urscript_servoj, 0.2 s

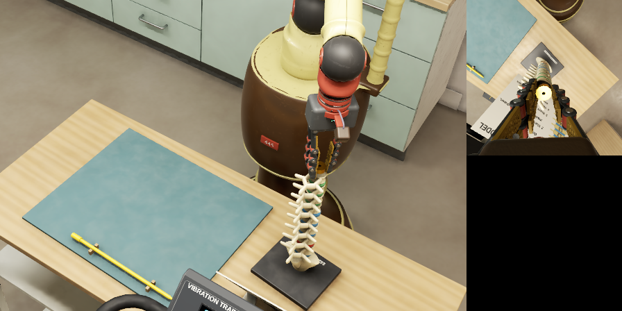R joints -31 10 20 79 0 71 167, 545 306 379, -1 -1 -100, -69 72 0, 24. Torso joints 193. Base. Camera 1500 678 1417, -60 -37 -72, -57 82 5
servoj([-0.5342, 0.1820, 0.3502, 1.3716, -0.0007, 1.2399, 2.9084])
rq_move(209)
set_torso([0.193])
set_base([0.000, 0.000, 0.0000])

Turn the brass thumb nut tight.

servoj([-0.5328, 0.1843, 0.3502, 1.3702, -0.0004, 1.2411, 2.8997])
rq_move(183)
set_base([0.000, 0.000, -0.0001])
